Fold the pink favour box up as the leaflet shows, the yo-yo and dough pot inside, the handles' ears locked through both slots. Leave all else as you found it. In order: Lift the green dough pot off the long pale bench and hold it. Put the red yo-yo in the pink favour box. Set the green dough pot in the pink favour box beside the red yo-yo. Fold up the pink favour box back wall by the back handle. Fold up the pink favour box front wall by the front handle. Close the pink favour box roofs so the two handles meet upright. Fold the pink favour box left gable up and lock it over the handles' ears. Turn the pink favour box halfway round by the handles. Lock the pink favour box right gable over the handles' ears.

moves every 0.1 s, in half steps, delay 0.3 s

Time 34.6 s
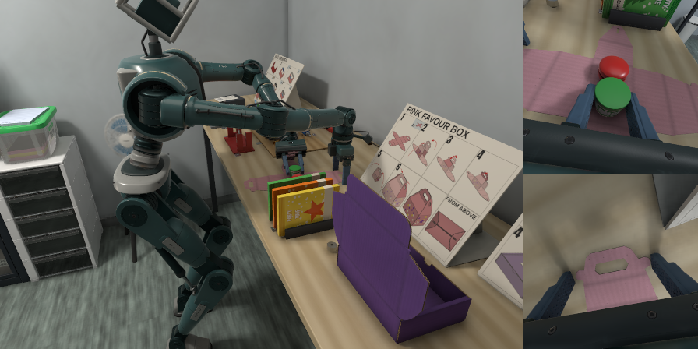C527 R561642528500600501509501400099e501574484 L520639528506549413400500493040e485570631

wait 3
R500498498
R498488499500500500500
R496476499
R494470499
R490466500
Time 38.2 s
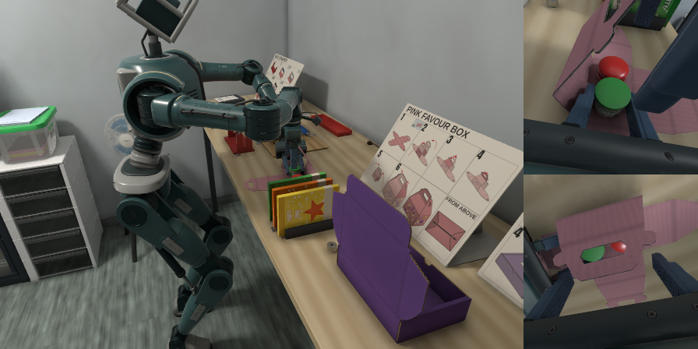C527 R517623524499600501508501400109e495563453 L520639528506549413400499493040e485570631

R454502494
R428506492e489498480
R412512492e489496480
R408524493e490508486
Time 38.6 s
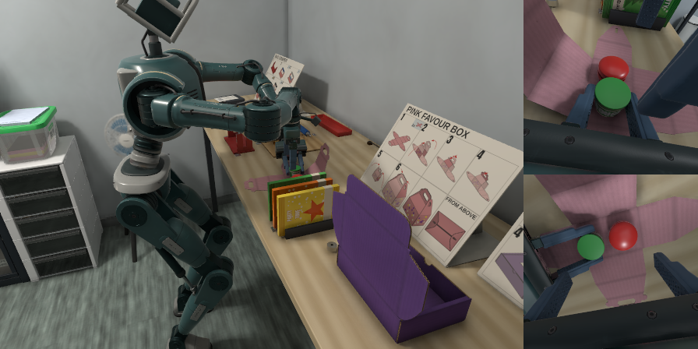C527 R515623524499600501508501400109e494564452 L520639528506549413400499493040e485570631

R414538492498500500500
R427550495
R439556496
R463550499
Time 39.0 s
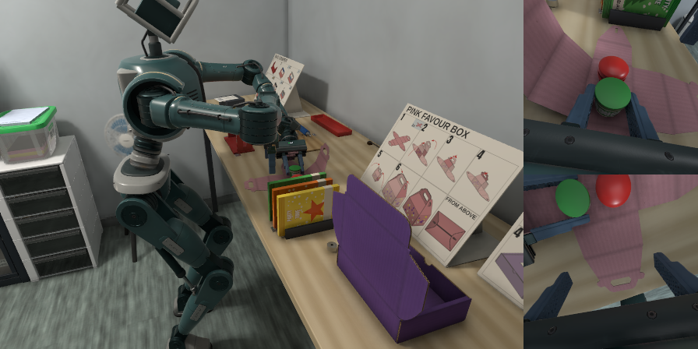C527 R497626522500600500508500400109e492564447 L520639528506549413400499493040e485570631

R484538500
R494522499
hold
hold
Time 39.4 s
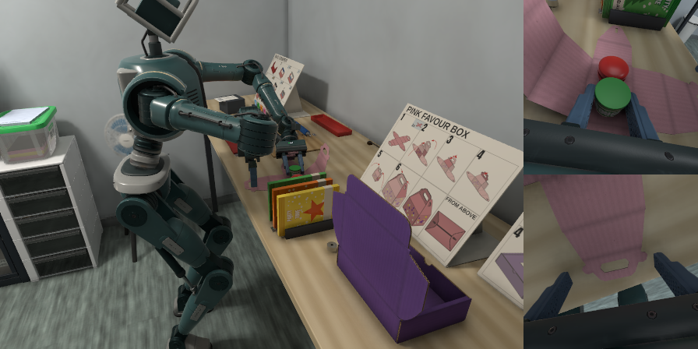C527 R484637521500600500508500400109e492571447 L520639528506549413400499493040e485570631

hold
R501500498
R503502497502498500500
R503504495502496500500
R503506493
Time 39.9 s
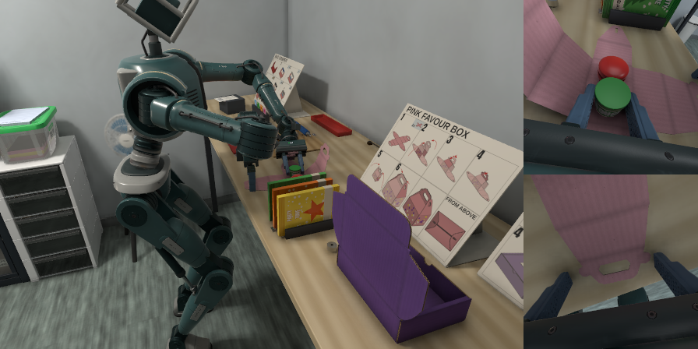C527 R484640521500600500508500400109e491573447 L520639528506549413400499493040e485570631

R503506495500498502500
R501508498
R500510500
R500512500
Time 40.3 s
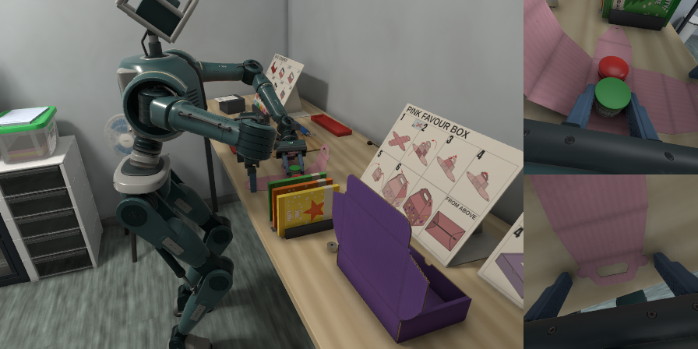C527 R484641520500600501510501401109e490573446 L520639528506549413400499493040e485570631

R500500500 L500500500500500500500
hold
hold
hold
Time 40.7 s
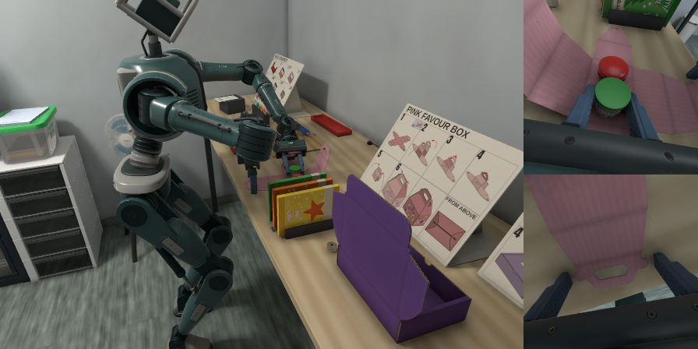C527 R484642520500600500511500401109e490573446 L520639528506549413400500493040e485570631

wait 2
R500504500
R500506500500500500496
hold
R500506502
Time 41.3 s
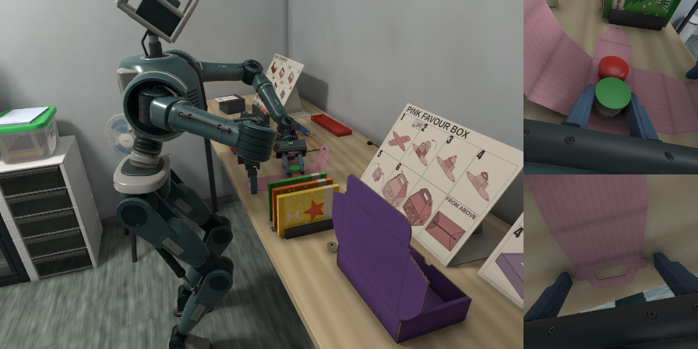C527 R484642520499600501511501401109e490573446 L520639528506549413400499493040e485570631

R500506502502500500496
hold
R500506500500500502496
hold
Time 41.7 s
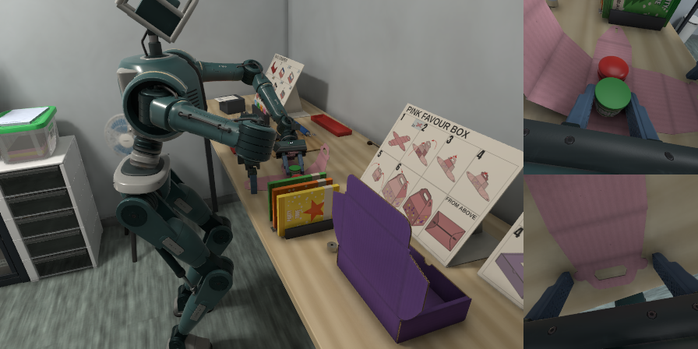C527 R484642519500600500511500401103e490574446 L520639528506549413400500493040e485570631

R500506500502500500496
hold
hold
hold
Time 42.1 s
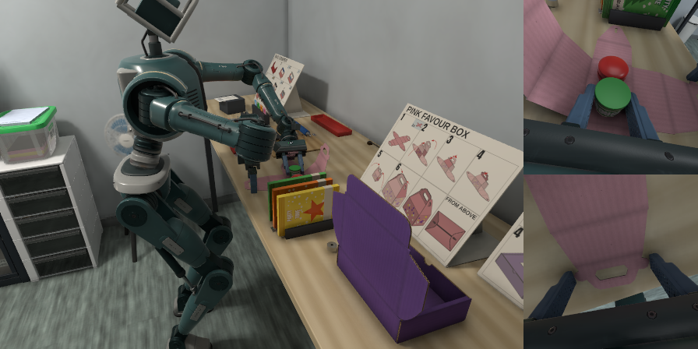C527 R484642520500600500510500401099e490574446 L520639528506549413400500493040e485570631

hold
R500498502 L500504500
R502488501500500500500 L500506500
R504478501 L500508500
R506472501
R511464502
R517458502
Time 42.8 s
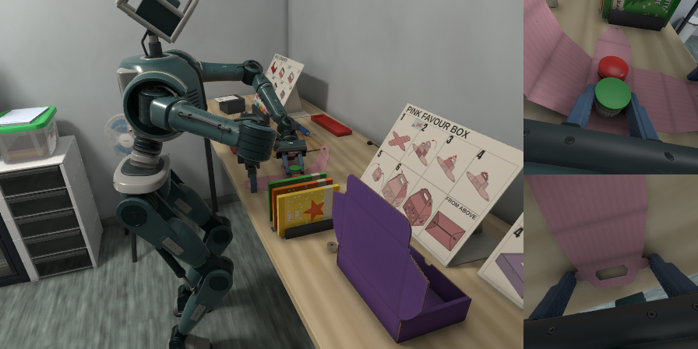C527 R484641520500600500510500401098e490573446 L520639528506549413400499493040e485570631

R521456503
R527454502500500500500
R533454502
R538456503
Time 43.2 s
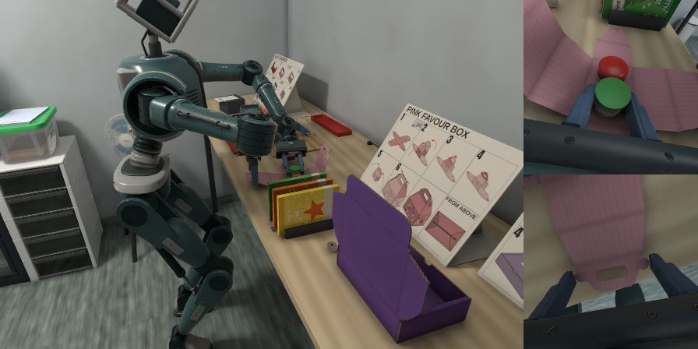C527 R486633520500600500511500401098e491569445 L520639528506549413400499493040e485571631

R542458504
R546462506
R550468505e505476511
R553474506
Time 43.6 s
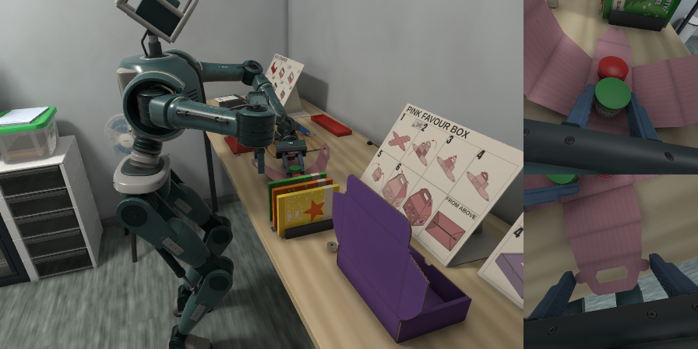C527 R492623520499600500511500401098e491564445 L520639528506549413400500493040e485571631

R555480506
R554486504
R548492505
R546496504
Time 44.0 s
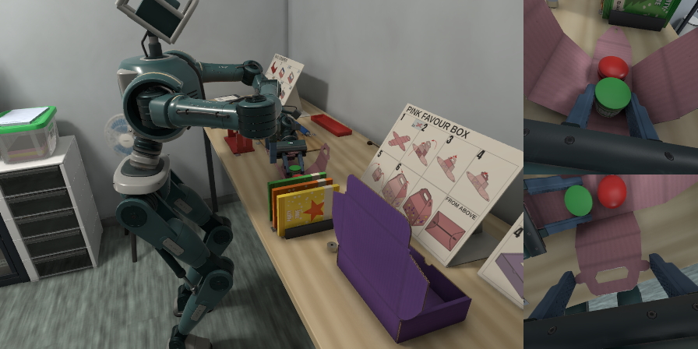C527 R502616521499600500511500401098e492559447 L520639528506549413400499493040e485571631

R544502504500500498500
R544508504
R544516502
R542524503
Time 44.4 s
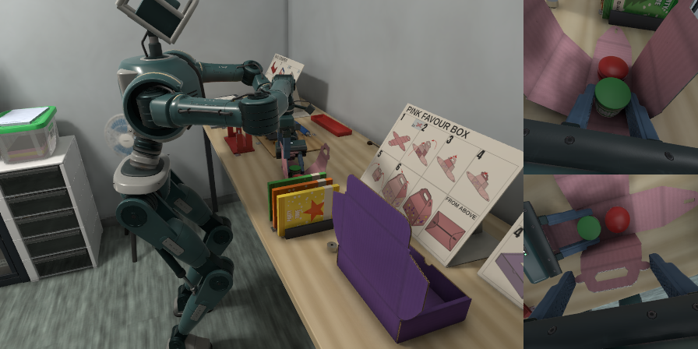C527 R513613523499600500511500401098e494558450 L520639528506549413400499493040e485571631

R537532501
R531536501
R520534499
R514528499
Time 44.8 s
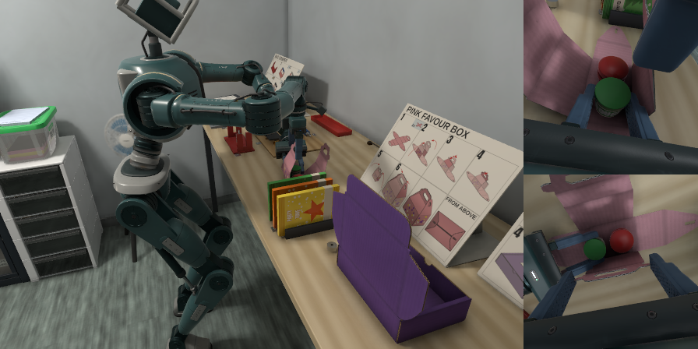C527 R522615524500600500511500401099e495560454 L520639528506549413400499493040e485571631

R508520498
R503512497500500498511
hold
hold
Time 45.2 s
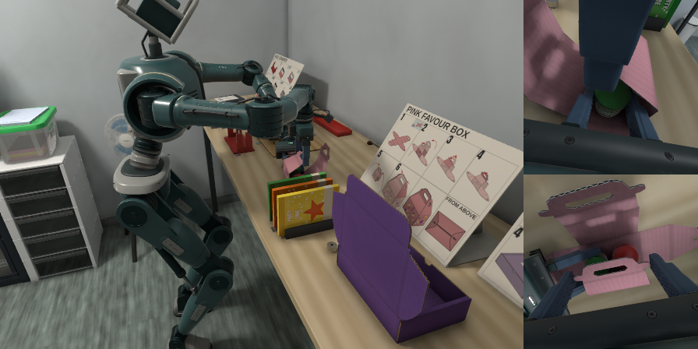C527 R527622524500600501511501401098e496563456 L520639528506549413400499493040e485571631

hold
hold
hold
R501480498499488502500
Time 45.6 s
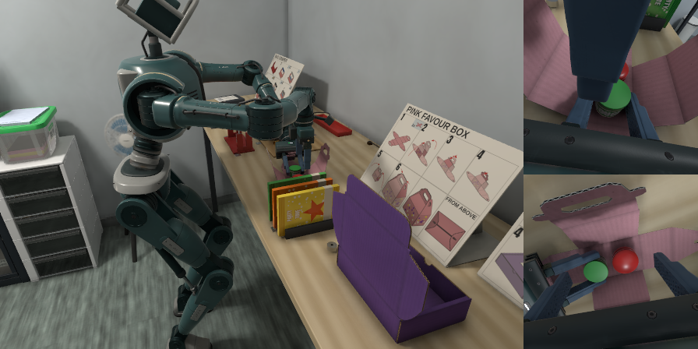C527 R528623524500600500511500401109e496564456 L520639528506549413400499493040e485571631

R501460496499472502500
R503448493500450502500
R506444490501428504500
R516448488502414508500
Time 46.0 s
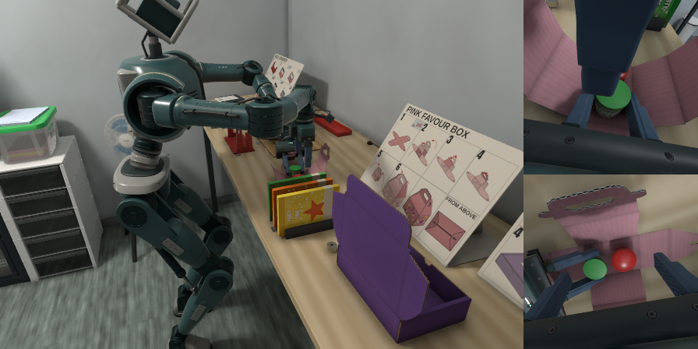C527 R528620524500600500518500402109e496563456 L520639528506549413400499493040e485571631

R526456488502404510500
R541470490503400514500
R552480494506402517500
R552492496509412520500
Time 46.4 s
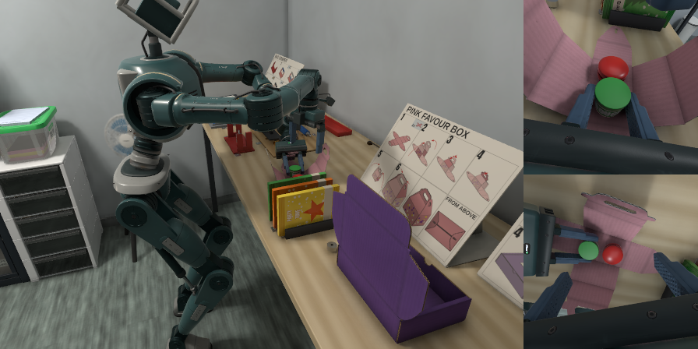C527 R530609522496600500568503427109e496558456 L520639528506549413400499493040e485571631

R545504498509424522500
R529526499507444521500
R508542500504468518500
R485536497502486510500
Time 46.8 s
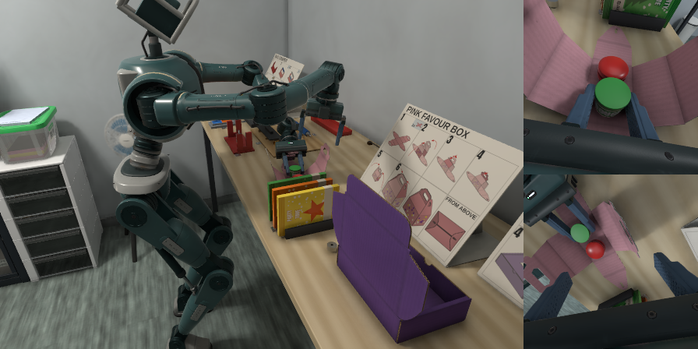C527 R540605520483598498598517489109e499558464 L520639528506549413400499493040e485571631

R464522494
R445510492e488500447
R433504493
R429500494
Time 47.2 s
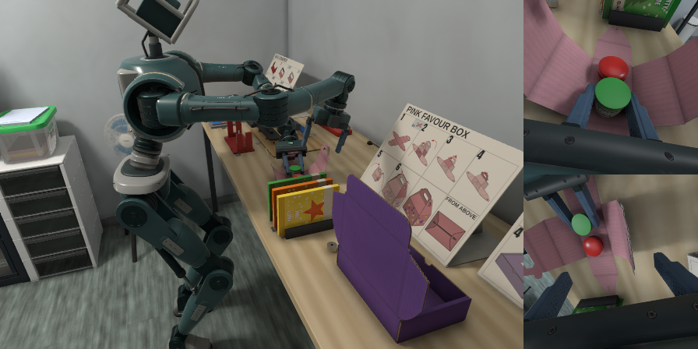C527 R540612520472596497595528511109e501562472 L520639528506549413400499493040e485571631

R429500494
R431500494
R428500492
R428500492
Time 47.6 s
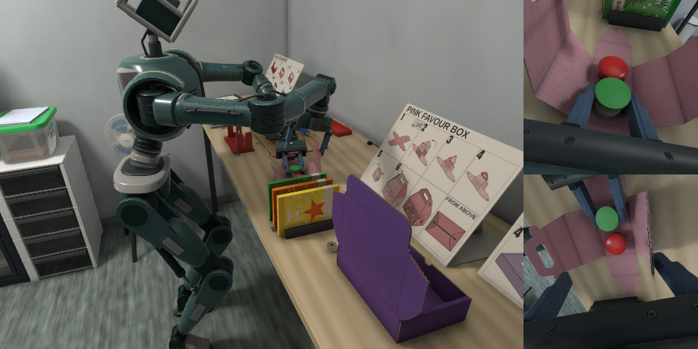C527 R525612518474596496596527511109e498562460 L520639528506549413400499493040e485571631

R435500493502500500500
R456508496503500487500
R479514499502500473500
R499516502503500469500
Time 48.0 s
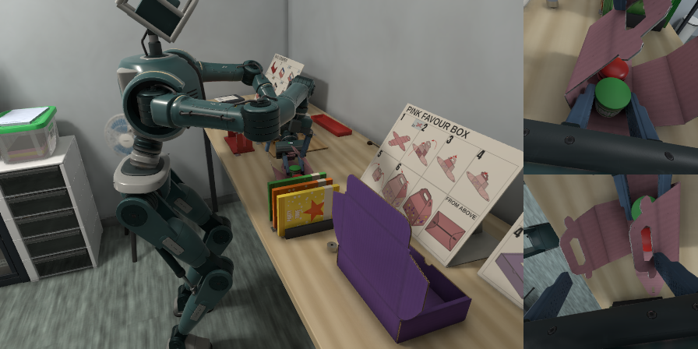C527 R510612517474597496596526511109e494563451 L520639528506549413400499493040e485571631

R514516505504500472500
R535514508502500483500
R554510510502500491500
R563508516
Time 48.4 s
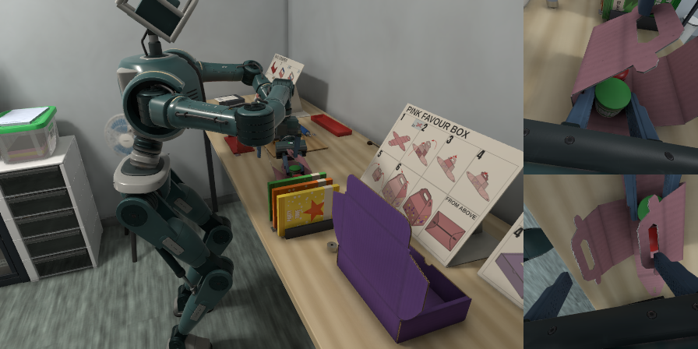C527 R506615516494600499599506511109e491563445 L520639528506549413400499493040e485571631

R561508523e521496538
R545506526
R529502526
R512502518
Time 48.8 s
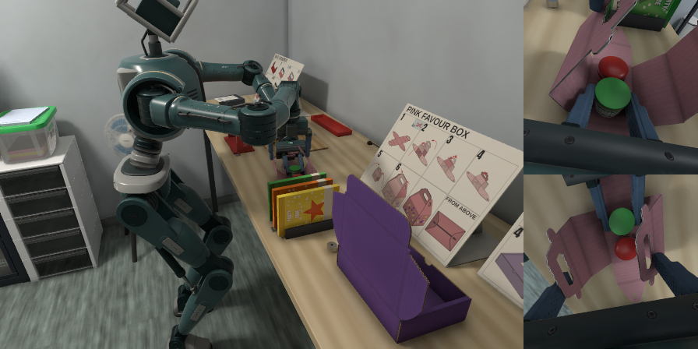C527 R518617520500600500599500511109e492564448 L520639528506549413400499493040e485571631

hold
hold
hold
R502500500 L500500500500500500500
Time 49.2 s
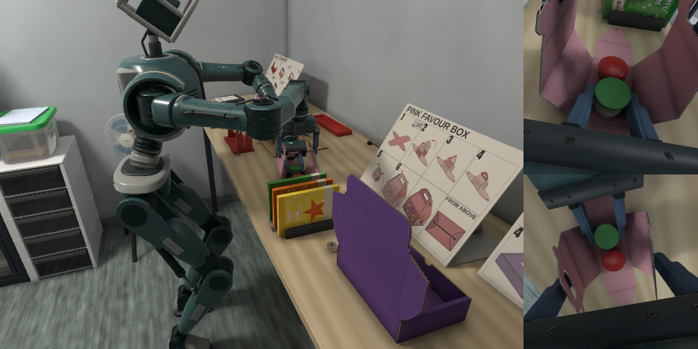C527 R523618524500600500599500511109e496563454 L520639528506549413400499493040e485571631

hold
hold
hold
L500500500500500500510
L500500500500500500507
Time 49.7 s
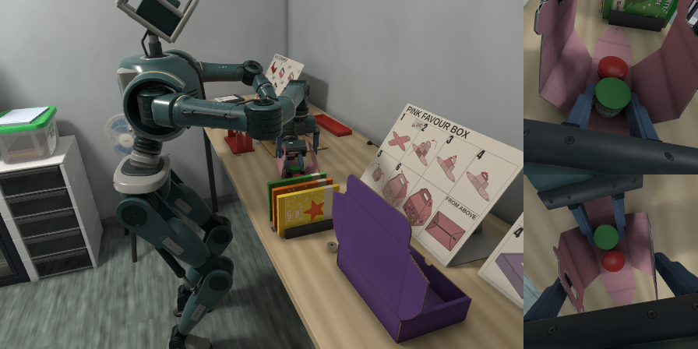C527 R523618524500600500599500511109e496563454 L520639528506548413400499493040e485571631

hold
hold
R500500500500500500490 L499498506
R498502500500498500490 L499490523502500500500
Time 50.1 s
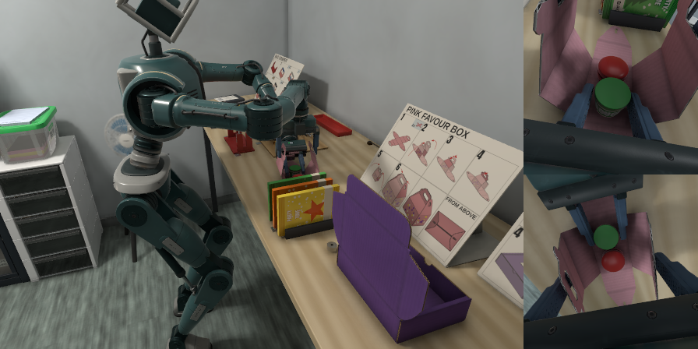C527 R523618524500600500599500511109e496563454 L520639528506549413400499493047e485571631

R498502500500498500490 L496478544
R498502500500500500490 L494464561500498500500
R500502500498500500490 L488458571500492500460
R500500500498500500460 L477464567500482500460
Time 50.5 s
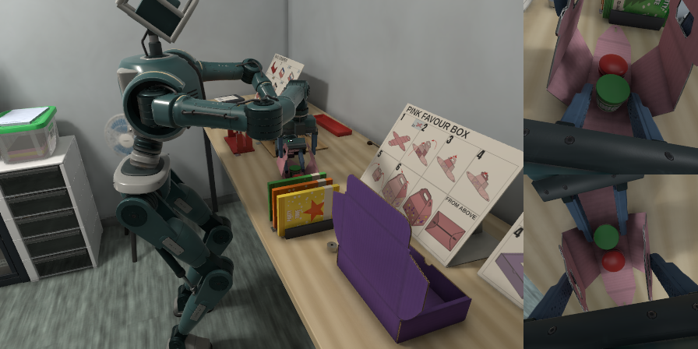C527 R523618524500600500599500512098e496563454 L520637531506549413400500493047e484569632

R500500500500500500490 L471474558500476500460
R500500500500500500490 L469478552500474500463
R500500500500500500490 L469480551500472500500
R500500500500500500460 L467480551500472502500
